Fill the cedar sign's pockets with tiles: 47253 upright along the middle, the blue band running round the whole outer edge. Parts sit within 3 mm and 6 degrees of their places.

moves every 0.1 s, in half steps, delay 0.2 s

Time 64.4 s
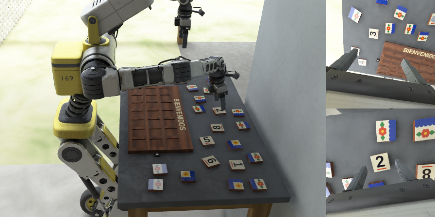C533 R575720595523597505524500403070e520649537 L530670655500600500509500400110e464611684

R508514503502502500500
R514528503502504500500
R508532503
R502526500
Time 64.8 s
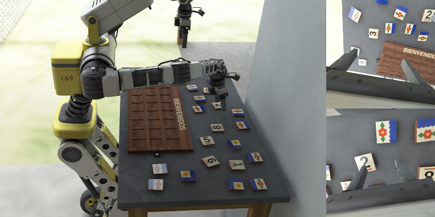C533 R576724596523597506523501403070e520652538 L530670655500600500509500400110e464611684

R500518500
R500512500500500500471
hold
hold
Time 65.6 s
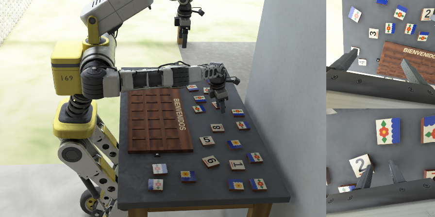C533 R576727596523597507523502403041e519655539 L530670655500600500509500400110e464611684

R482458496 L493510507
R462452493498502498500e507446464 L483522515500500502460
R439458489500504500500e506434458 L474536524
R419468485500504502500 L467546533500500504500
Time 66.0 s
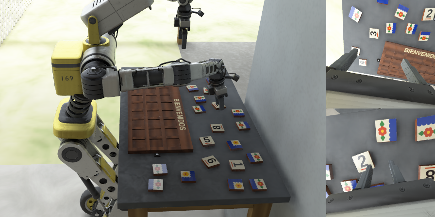C533 R572719595524597506522500402041e521647534 L529673657499600500509500400102e463612686

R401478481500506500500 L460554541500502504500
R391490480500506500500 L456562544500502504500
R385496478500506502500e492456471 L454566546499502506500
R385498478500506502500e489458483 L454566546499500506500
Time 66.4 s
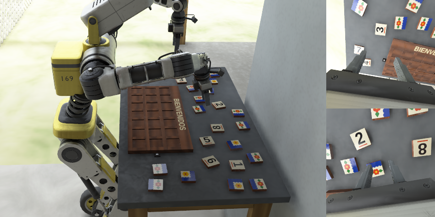C533 R552714591524597505518501402041e520634524 L520685665497600500508500400070e456621693

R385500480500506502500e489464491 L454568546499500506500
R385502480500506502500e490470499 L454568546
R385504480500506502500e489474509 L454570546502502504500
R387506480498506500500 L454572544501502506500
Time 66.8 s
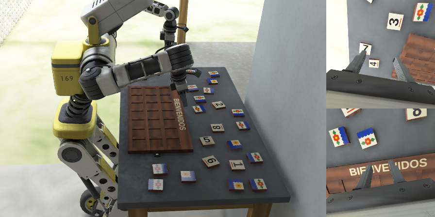C533 R526714586524597504514501401041e518626521 L510700676493600499507499400070e446634699

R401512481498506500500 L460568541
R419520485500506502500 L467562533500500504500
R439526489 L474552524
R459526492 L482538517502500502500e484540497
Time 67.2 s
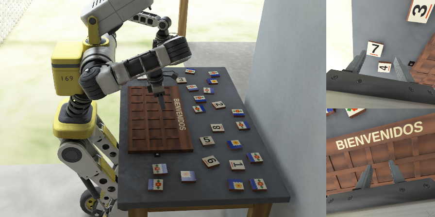C533 R504717582524597502509500400041e516623526 L501715684489599499506499400070e437654702

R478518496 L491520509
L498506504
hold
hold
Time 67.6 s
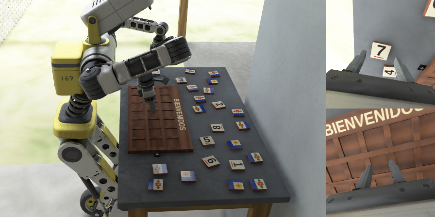C533 R498721581524597502509500400041e517626530 L498721687488599499506500400070e434660701

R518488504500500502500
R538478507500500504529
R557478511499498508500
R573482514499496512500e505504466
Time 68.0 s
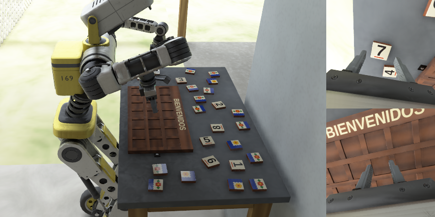C533 R503718582522597502509500400041e517625527 L498721687488599499506500400070e434660701

R589490518499494514500
R601496519499494514500
R605500519497494514500
R601502519497494514500
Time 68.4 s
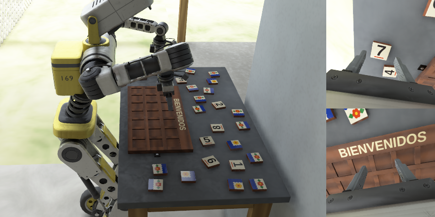C533 R522715586512599502512500401070e519629520 L498720687488599500506500400070e434660701

R589504518499494512500
R577504515499496508500e506534525
R557506509497498506500e502522526
R538506507500498504500e500516518
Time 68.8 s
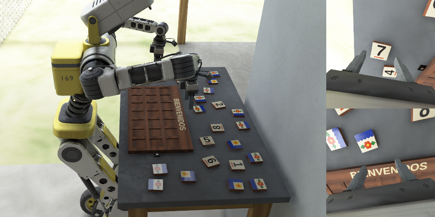C533 R542716589502600500516500401070e521638524 L498720687488599500506500400070e434660701

R522502504
hold
R500500500
hold
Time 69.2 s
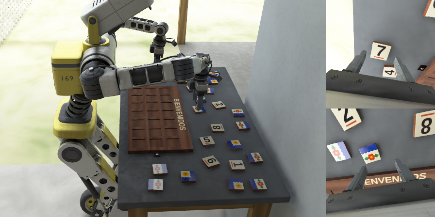C533 R547717590500600500517500401070e521640526 L498720687488599500506500400070e434660701

L500502500
L496516500500502502500
L494530501
L496532502
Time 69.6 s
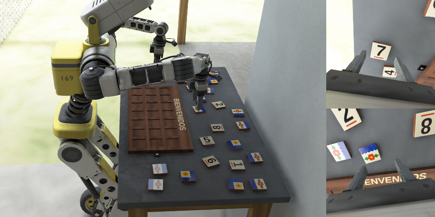C533 R547717590500600500517500401070e521640526 L498722687488599500506500400070e434659702

L498530500
L500520500
L502510500498500500471
L500504500
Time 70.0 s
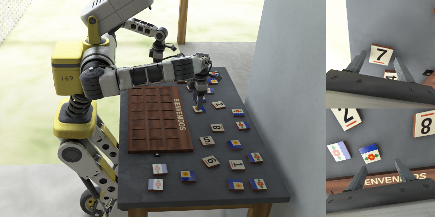C533 R547717590500600500517500401070e521640526 L497728687487599500505500400070e436657702

hold
hold
hold
Le498516498
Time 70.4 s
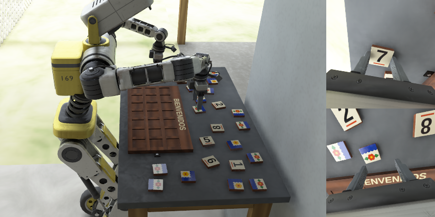C533 R547717590500600500517500401070e521640526 L497729687488599499505499400050e436657702

Le488536497
Le491550493
Le489554491
Le493558487
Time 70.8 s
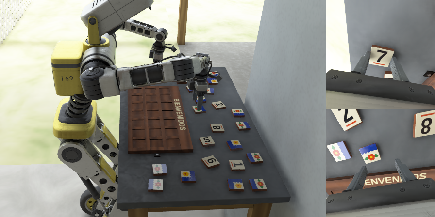C533 R547717590500600500517500401070e521640526 L497729687487599499505499400050e434664701

Le491558485
L500494500e497542488
L500480500e500500500
R502500500500496500500 L503464494e505466510
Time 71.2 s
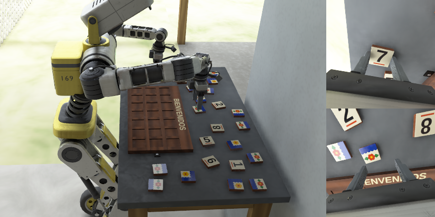C533 R547717590500600500517500401070e521640526 L497728687487599499505499400050e433675698

R506498501500486498500 L510454477e519450514
R510498503500478496500 L516454459e527448512
R514498503500474496500 L517464447e532482505
R516500503500470496500 L517472441
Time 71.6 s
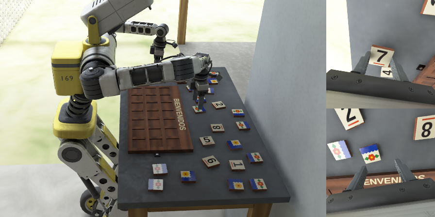C533 R548717590502600500526500403070e521640526 L499719682487599499505500400050e436666701

R518500504503462494500 L519480425
R524498504505452494500 L521488401500498500500e566554480
R528498504505444492500 L520492387e576536479
R528500504505442492500 L516494385e581544467
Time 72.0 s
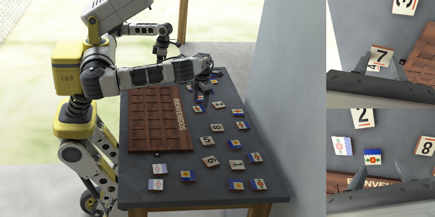C533 R552716591505600503553500415070e522642526 L503715665487599499506500400050e447675698

R528498504506442495500 L508498384e580550457
R528498504506442495500 L502500386498498500500e578536455
R528500504508442495500 L496500385e578520455
R528500506508442497500 L490500387e577512450
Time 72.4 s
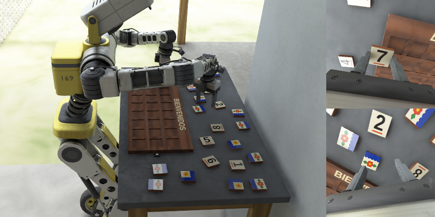C533 R559716592507599510585500447070e522645524 L505714639487599499507500400050e466684689

R528500504508442497500 L483502390500498500500e573512444
R526500506508440497500 L479504394e570516438
R526502504508444499500 L478510402498498500500e558518437
R522502504508452499500 L477516416e545510448
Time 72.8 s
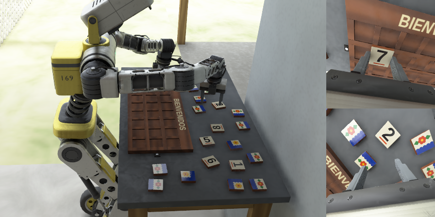C533 R565716594502598519599500489070e522650525 L502715614488599500507501400050e483688676

R518502506506462499500 L479522436e533496465
R512500503504474500500 L484528456e522492480
R508500503502484500500 L490522475e511494491
R504500500 L497510490e504496498
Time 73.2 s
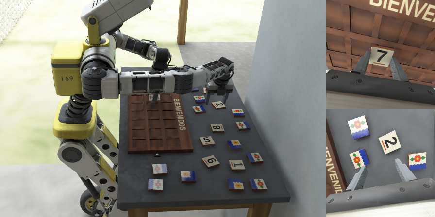C533 R569716594496597524598500518070e522654529 L497720600488599499508500400050e491688667

hold
hold
hold
L496502504
L492506505e497490510
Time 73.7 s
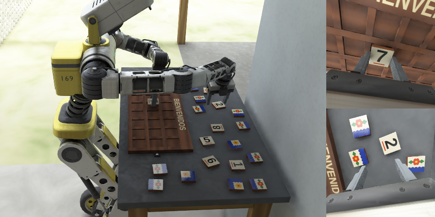C533 R569716594495597524598500521070e522654530 L497721598488599499508500400050e491687667

L494508503e501486510
L500510502e501488506
L500514500e501490506
L500516500e502490504
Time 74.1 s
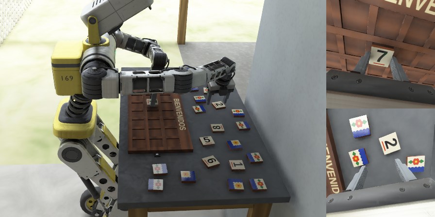C533 R569716594495597524598500521070e522654530 L496722599488599499508500400050e491685669

L500512500e502490504
L502506500500500500510e504490504
L500502500500500500508e502494502
hold
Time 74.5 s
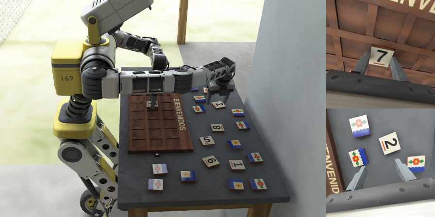C533 R569716594495597524598500521070e522654530 L496725599488599499508500400050e492683670

L500500500
L500498500
L500482500e510480501
R500500502500502500500 L502464502e518460506
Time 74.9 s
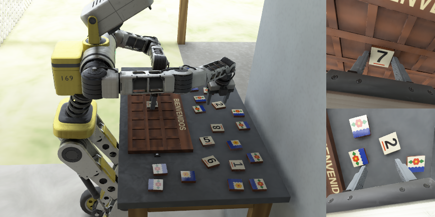C533 R569716594495597524598500521070e522654530 L496725599488599499508500400058e492683670

R502498504500512500500 L509456517e509456513
R503498508502524500500 L515456533500500498512
R507498515504538500500 L523458554500500496500
R508498519504550500500 L530458573500500496500
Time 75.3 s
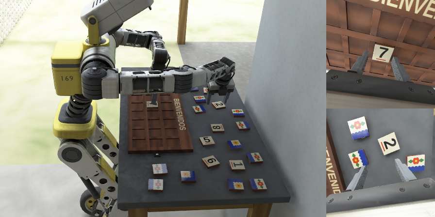C533 R569716595497597525599500512070e522654530 L498716603488599499508500400069e493674674

R510498525504562500500 L534460591502500496500
R512498527506570499500 L535462601503500494500
R510500527506572499500 L535464605501500494500
R510502527504574498500e494480528 L533466609501498494500
